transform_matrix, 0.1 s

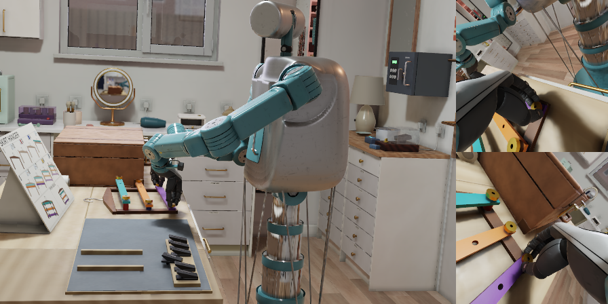R 424 -299 35, 0 0 -100, 38 -92 0, 16, tips 15 30 124, 24 60 125, 6 62 125. L 396 22 36, 0 0 -100, 46 89 0, 15, tips 15 -31 124, 24 -61 125, 6 -63 125. Base. Camera 559 2048 530, -16 -97 -15, -99 16 5
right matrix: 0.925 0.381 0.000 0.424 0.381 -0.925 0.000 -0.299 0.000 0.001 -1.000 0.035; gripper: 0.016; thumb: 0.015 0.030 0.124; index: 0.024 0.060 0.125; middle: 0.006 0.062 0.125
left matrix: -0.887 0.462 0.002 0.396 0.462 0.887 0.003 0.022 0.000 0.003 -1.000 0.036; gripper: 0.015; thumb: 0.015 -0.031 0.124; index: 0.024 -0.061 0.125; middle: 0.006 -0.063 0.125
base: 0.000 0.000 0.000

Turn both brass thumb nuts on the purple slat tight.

right matrix: 0.940 0.340 0.000 0.424 0.340 -0.940 0.000 -0.299 0.000 0.001 -1.000 0.036; gripper: 0.001; thumb: 0.016 0.042 0.121; index: 0.023 0.056 0.124; middle: 0.006 0.056 0.122
left matrix: -0.864 0.504 -0.006 0.394 0.504 0.864 0.005 0.021 0.008 0.002 -1.000 0.035; gripper: 0.001; thumb: 0.015 -0.047 0.119; index: 0.022 -0.054 0.123; middle: 0.006 -0.053 0.121
